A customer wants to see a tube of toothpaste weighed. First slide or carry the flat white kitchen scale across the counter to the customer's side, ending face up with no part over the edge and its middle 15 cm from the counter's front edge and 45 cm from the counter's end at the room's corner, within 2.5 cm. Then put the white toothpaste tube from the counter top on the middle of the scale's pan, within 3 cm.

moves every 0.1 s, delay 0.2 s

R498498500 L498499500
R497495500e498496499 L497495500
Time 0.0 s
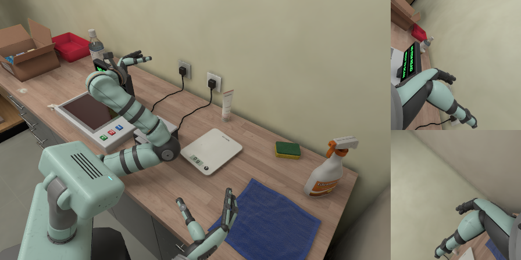C544 R504609314484483597599493515081t513490603i518589604m503590605e491674220 L455600446584489553549476416081t513510603i518411604m503411605e474656391

R495487500500500499500e493486495 L495487499500500499500e497494499
R494478499e488477493 L493479499e494488498
R494473499500500499500e487472494 L494474499500500499500e492485497
R496472500e488471496 L496473500e492485497
R500476501e490475498 L499476501e492487498
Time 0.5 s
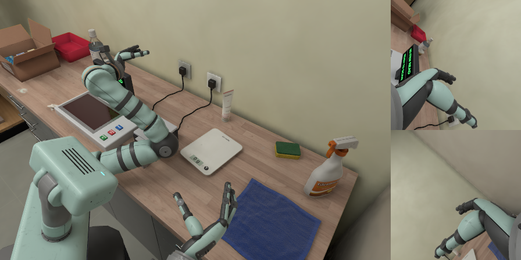C544 R503602314484483597598491515081t513490603i518589604m503590605e488667218 L454593446584488553549476416081t513510603i518411604m503411605e473651391

R502479501e490477498 L501479501e492489498
R501479501e491477498 L502480501e492490498
R501480501e491478498 L501480501e492490498
R501482501e491479498 L501481501e492491498
R501486501500500501500e491482498 L502485501500500501500e493495498
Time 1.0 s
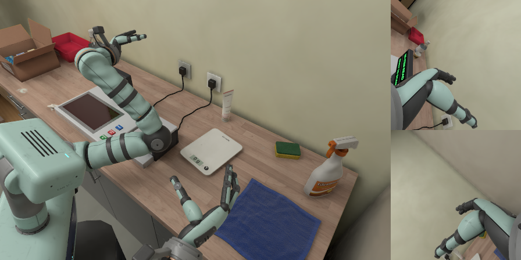C544 R502589314484483597598491515081t513490603i518589604m503590605e482652216 L454581446584488553549476416081t513510603i518411604m503411605e468642389

R503494501e495490499 L503493501e496502498
L502500502e499505500
Le500503501
R500498501
hold
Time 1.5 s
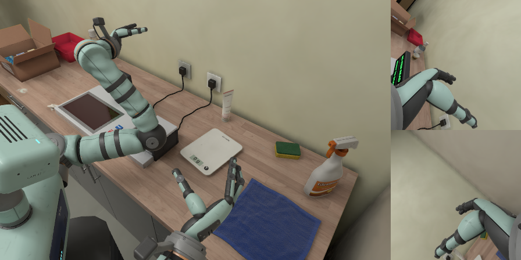C544 R504586314484482597599492515081t513490603i518589604m503590605e478645215 L455577446584489553550476416081t513510603i518411604m503411605e465640389

L496497499
L500497500501501501500
L507497503502502502500
L517496506503503505500
L528494509505504507500
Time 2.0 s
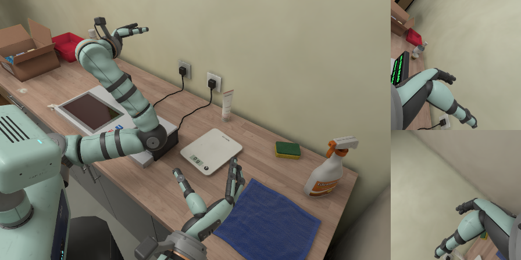C544 R504585314484482597599492515081t513490603i518589604m503590605e478644215 L456576446585490552549478416081t513510603i518411604m503411605e465639389

L537492512507506510500e497510516
L543491514509508512500
L545491514510509513500
L544491513509509513500
L542491513509510513500
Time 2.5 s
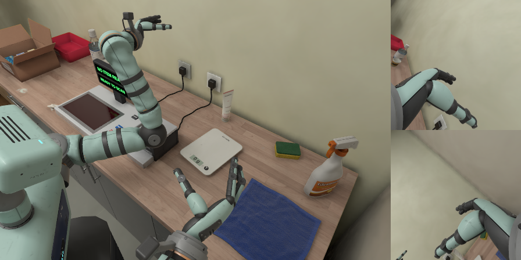C544 R504585315484482597599492515081t513490603i518589604m503590605e478645215 L476574452591500542542497409081t513510603i518411604m503411605e464643395

L540491512508510513500e493493520
L537492511508510514500
L535493511508511514500
L533493510507511513500
L530493509506511513500
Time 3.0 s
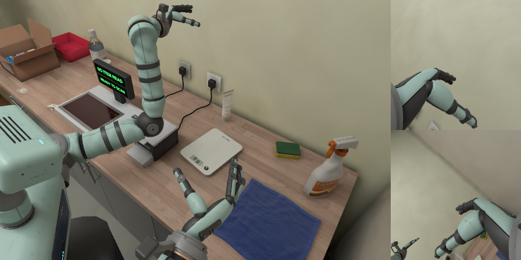C544 R504585315484482597599492515081t513490603i518589604m503590605e478645215 L500571458594520527523520405081t513510603i518411604m503411605e460639404

L528493508506512514500
L527493508506512514500
L524494508506511512500
L520495506505510510500
L515495504504508508500
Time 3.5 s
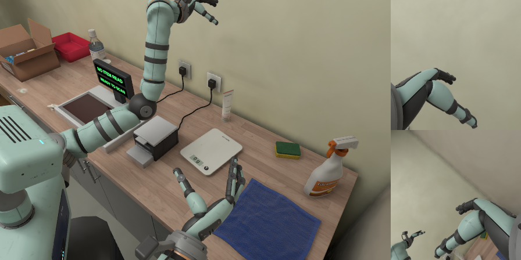C544 R504585315484482597599492515081t513490603i518589604m503590605e478645215 L517569463590543511495533406081t513510603i518411604m503411605e455626410

L509496503502505505500
L503497501501502502500
hold
hold
hold
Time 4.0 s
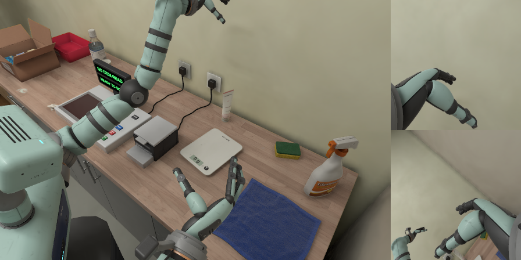C544 R504585315484482597599492515081t513490603i518589604m503590605e478645215 L523568465585552504482536408081t513510603i518411604m503411605e449614412

hold
hold
L497497499
L496497499
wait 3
L499498498500501500500
L501496495501502500500e498498501
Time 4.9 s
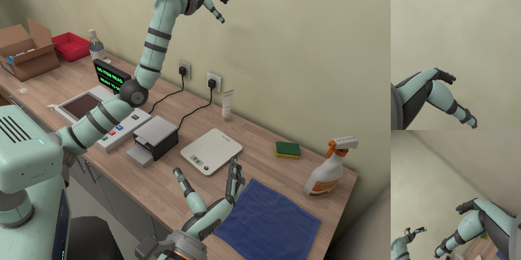C544 R504585315484482597599492515081t513490603i518589604m503590605e478645215 L523568465585552504483536408081t513510603i518411604m503411605e449614412

L504494489502503499500e498500503
L507494483502504499500e498500504
L511496477502506499500e498502505
L515499472502508500500e498502504
L519504467501510501500e498502504
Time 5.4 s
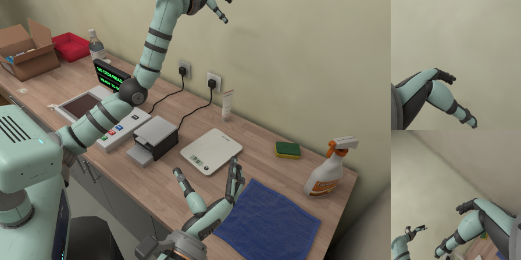C544 R504585315484482597599492515081t513490603i518589604m503590605e478644215 L526566459586551501478539410081t513510603i518411604m503411605e449614413

L522513464500511503500e499503505
L525524462498512506500e498503505
L526537463496512509500e498505506
Re501502501 L525550467493511512500e497505507
Re501502501 L522562473490509515500e496505508
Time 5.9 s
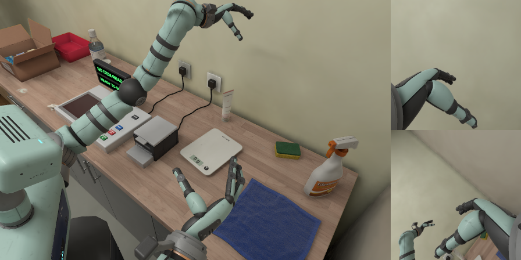C544 R504585315484482597599492515081t513490603i518589604m503590605e478644215 L539575440581557486459536416081t513510603i518411604m503410605e448616416

Re501502501 L517574481488506518500e497507508
L510581489485504520500e498508508
L502584497483500521500e498509508
L494584505482496521500e496508509
L488581511482493521500e496509507
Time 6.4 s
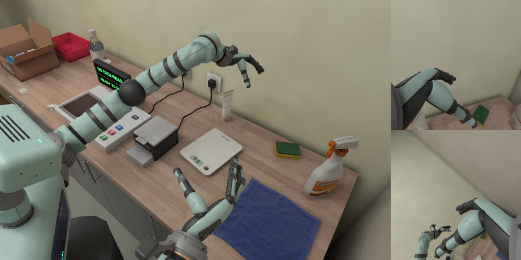C544 R504585315484482597599492515081t513490603i518589604m503590605e478644215 L549614428557573463444502417081t513510603i518411604m503410605e445620421

L483573515483491520500e498509505
L479564517484490517500e497508506
L477555517486489515500e497508505
L477545516489489513500e499506503
L480535514491490510500e499506503
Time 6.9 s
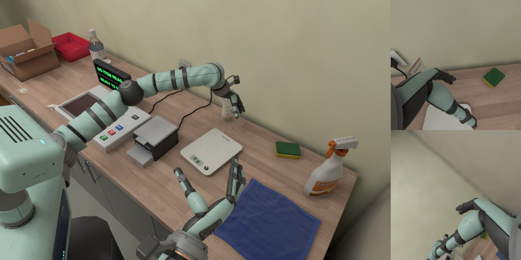C544 R504585315484482597599492515081t513490603i518589604m503590605e478645215 L541656435538575446465458416081t513510603i518411604m503410605e442625427

L485523510494493507500e501504501
L491514505497496505500
L495504502499498502500
hold
L498498499500500500500
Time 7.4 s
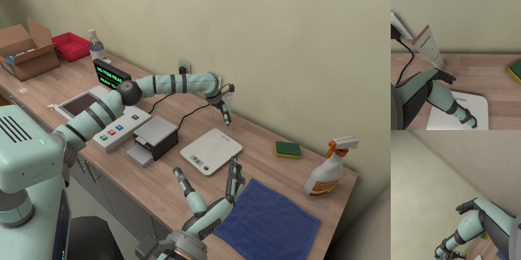C544 R504585315484482597599492515081t513490603i518589604m503590605e478645215 L534671440536573442483444419081t513510603i518411604m503410605e440627430

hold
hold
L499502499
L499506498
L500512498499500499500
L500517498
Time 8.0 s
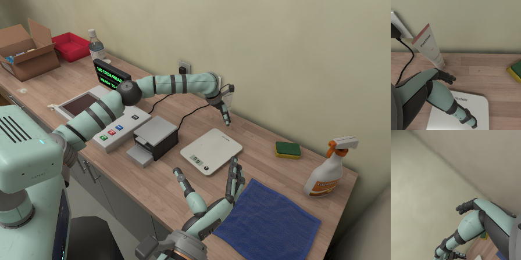C544 R504585315484482597599492515081t513490603i518589604m503590605e478645215 L533672440536573442484443419081t513510603i518411604m503410605e440627430

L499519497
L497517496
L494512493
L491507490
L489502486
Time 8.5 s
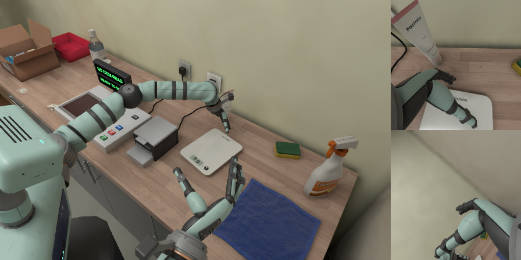C544 R504585315484482597599492515081t513490603i518589604m503590605e478645215 L534681439536572441483443420081t513510603i518411604m503410605e439631431

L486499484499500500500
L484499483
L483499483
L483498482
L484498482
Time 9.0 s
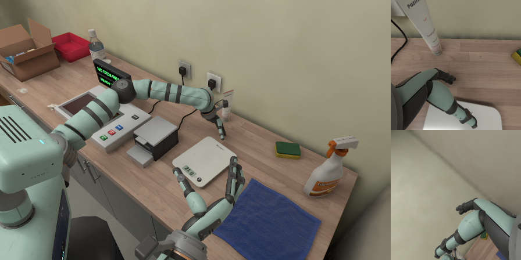C544 R504585315484482597599492515081t513490603i518589604m503590605e478645215 L528683432536572441483443420081t513510603i518411604m503410605e433628436

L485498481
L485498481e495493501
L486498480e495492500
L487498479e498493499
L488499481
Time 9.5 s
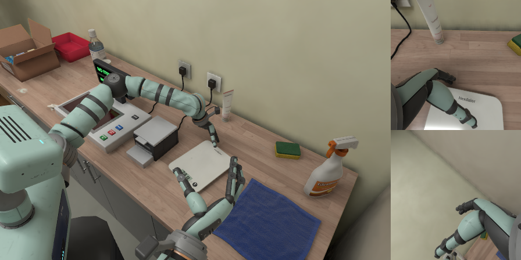C544 R504585315484482597599492515081t513490603i518589604m503590605e478645215 L520683422537572441483442420081t513510603i518411604m503410605e426624439

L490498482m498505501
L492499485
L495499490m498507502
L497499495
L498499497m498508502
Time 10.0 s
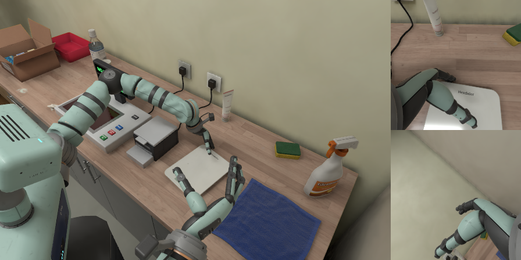C544 R504585315484482597599492515081t513490603i518589604m503590605e478645215 L514683413537572441483443420081t513510603i518411604m505407604e424620439

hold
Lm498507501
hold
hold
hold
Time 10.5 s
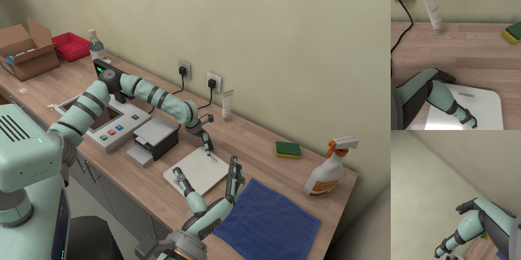C544 R504585315484482597599492515081t513490603i518589604m503590605e478645215 L514683412536572441483443420081t513510603i518411604m503410605e424620439

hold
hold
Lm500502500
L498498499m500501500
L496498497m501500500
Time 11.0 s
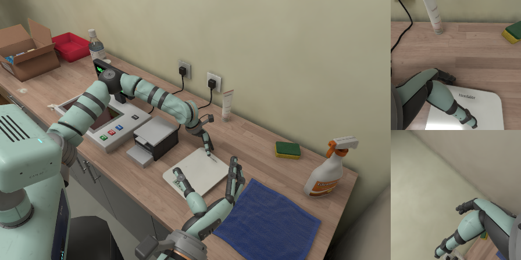C544 R504585315484482597599492515081t513490603i518589604m503590605e478644215 L514683412536572441483442420081t513510603i518411604m502413606e424620439

L493498495m501499500
L489498491
L485498487
L483499483
L485499480
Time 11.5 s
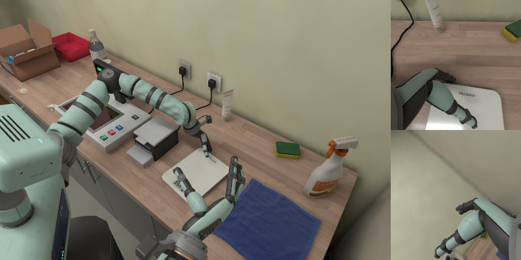C544 R504585315484482597599492515081t513490603i518589604m503590605e478644215 L512683410536572441483442420081t513511603i518411604m504409605e422620439

L487498479m498504501
L489499478m498505501
L492499479m498506501
L494498482
L496498487m498507501
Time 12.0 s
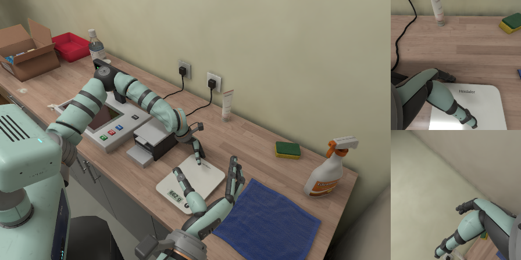C544 R504585315484482597599492515081t513490603i518589604m503590605e478645215 L504683400536572441483443420081t513511603i518411604m504408605e420618439

L498499492
hold
hold
Lm500505502
hold
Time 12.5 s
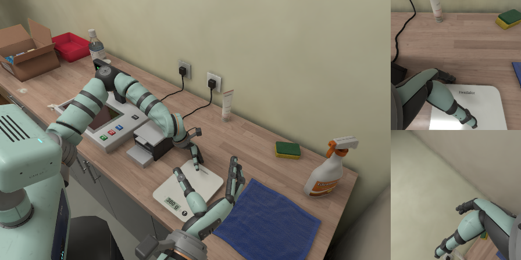C544 R504585315484482597599492515081t513490603i518589604m503590605e478645215 L503683395536572441483443420081t513510603i518411604m503410605e422617438

hold
hold
Lm500502500
Lm500501500
Lm501500499
